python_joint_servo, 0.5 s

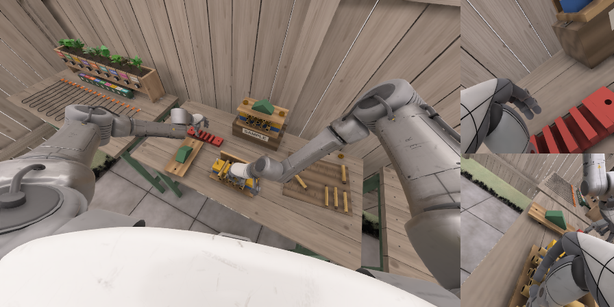R joints 82 26 -133 108 -19 -27 113, 420 44 86, -2 1 -100, 33 94 0, 0, tips 18 39 122, 20 61 124, 7 49 68, -11 46 60. L joints 53 51 -92 75 29 -19 67, 727 308 59, 4 -1 -100, -96 28 -4, 68, tips 12 -9 134, 25 -94 135, 7 -93 135, -11 -43 72. Torso joints 904. Base. Camera 127 16 770, 54 10 -83, 19 -98 0
right.servo_j([1.435, 0.459, -2.318, 1.877, -0.324, -0.466, 1.965])
right.gripper.move(0.000)
right.move_thumb(0.018, 0.039, 0.122)
right.move_index(0.020, 0.061, 0.124)
right.move_middle(0.007, 0.049, 0.068)
right.move_ring(-0.011, 0.046, 0.060)
left.servo_j([0.923, 0.897, -1.597, 1.312, 0.499, -0.334, 1.171])
left.gripper.move(0.068)
left.move_thumb(0.012, -0.009, 0.134)
left.move_index(0.025, -0.094, 0.135)
left.move_middle(0.007, -0.093, 0.135)
left.move_ring(-0.011, -0.043, 0.072)
torso.move(0.904)
base.move(0.000, 0.000, 0.000)

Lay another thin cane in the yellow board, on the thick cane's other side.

right.servo_j([1.403, 0.467, -2.304, 1.836, -0.320, -0.437, 1.967])
right.move_index(0.020, 0.062, 0.124)
left.move_index(0.025, -0.093, 0.135)
